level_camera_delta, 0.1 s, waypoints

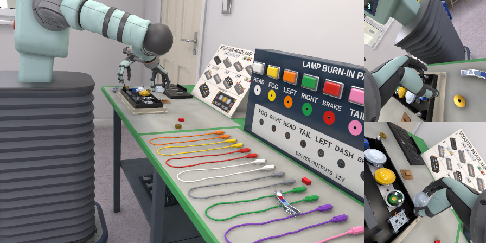R -78 290 1299, 0 100 0, 71 0 70, 39, tips 13 13 105, 18 65 105, 3 65 105. L -255 301 1501, 1 100 0, 39 0 92, 55, tips 12 -5 105, 18 -73 106, 3 -73 105. Base. Camera 381, 2 31 95, 100 -7 0

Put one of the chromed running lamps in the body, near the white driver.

R460500520500505500486t501517497i499488498m501492498 L460510550500572500501t500500500i500500500m500500500 B500500500
